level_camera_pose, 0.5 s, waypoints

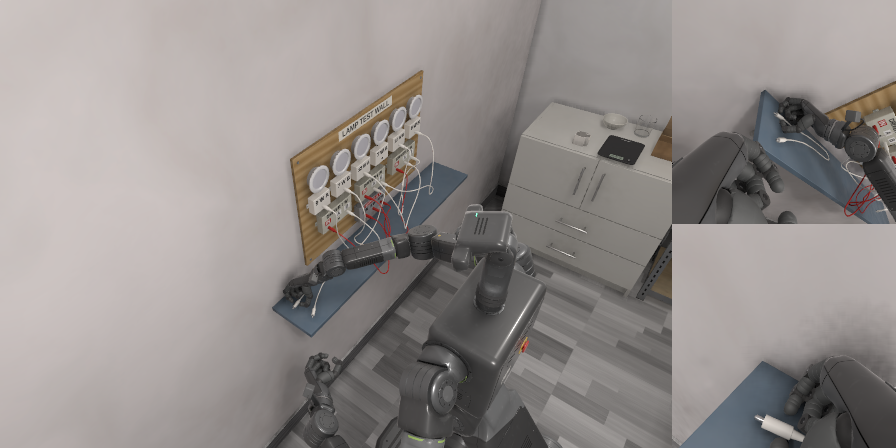R -203 1272 971, -21 90 -37, -89 -2 46, 12, tips 17 28 107, 17 66 109, 6 43 74, -10 40 66, -21 40 60. L -67 1140 688, 58 6 82, 78 -33 -53, 9, tips 17 -30 106, 17 -64 108, 6 -43 74, -10 -40 66, -21 -38 59. Base. Camera 2149, -3 68 73, 100 5 0
R449818493479590463411498546012t500500500i500500500m500500500r500500500l500500500 L483785422558506582578467447009t500500500i500500500m500500500r500500500l500500500 B500500500

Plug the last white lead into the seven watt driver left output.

R450819492476590464411495546007t499503499i500494499m500500499r500500499 Lt500499500m500500499l501500500
